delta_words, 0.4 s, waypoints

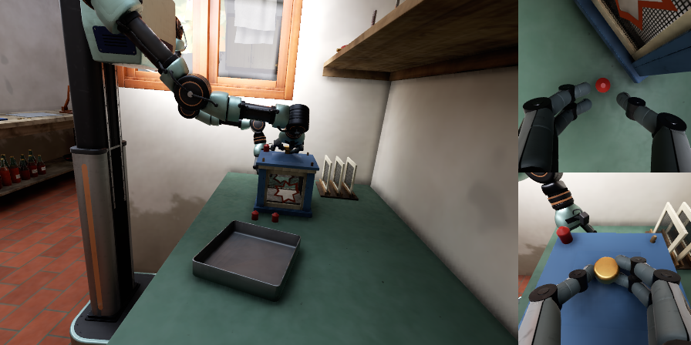R 125 198 1028, 1 55 83, 100 0 0, 20, tips 0 -18 144, 12 20 146, -12 18 145. L 55 366 1208, 22 94 -25, -71 -3 -71, 31, tips 0 24 144, 12 -25 146, -12 -24 146. Base. Camera 437, 2 28 96, 100 -7 0

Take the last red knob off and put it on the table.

R down 9 near 1 tipnear 1 close 15t500534480i500471487m500474488 L left 13 up 92 near 2 tipnear 1 cw 12 tipleft 2 open 6t500504501i500499500m500497500 B500500500
